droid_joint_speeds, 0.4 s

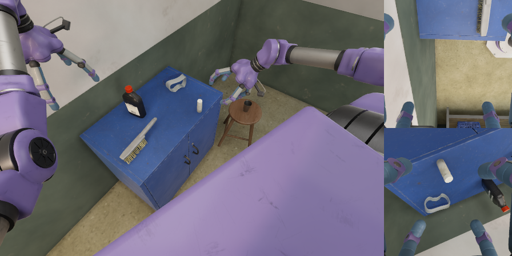R joints -22 82 91 -80 52 100, 533 -545 207, 43 39 -81, 52 63 58, 134, tips 0 -82 179, 72 0 179, 0 72 179, -72 0 179. L joints 67 -19 48 58 -155 146, 737 36 404, 0 0 -100, -42 -91 0, 195, tips 0 110 179, 110 0 179, 0 -110 179, -110 0 179. Camera 79 -41 839, 47 -33 -82, -57 -82 0

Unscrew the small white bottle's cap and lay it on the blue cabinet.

[-0.41, -0.11, 0.10, 1.19, -1.03, -0.24, 0.48, 0.000, 0.036, 0.000, -0.035, 0.000, 0.000, 0.000, -0.035, 0.000, 0.035, 0.000, 0.000, 0.00, 0.00, 0.00, 0.00, 0.00, 0.00, 0.00, 0.000, 0.000, 0.000, 0.000, 0.000, 0.000, 0.000, 0.000, 0.000, 0.000, 0.000, 0.000]
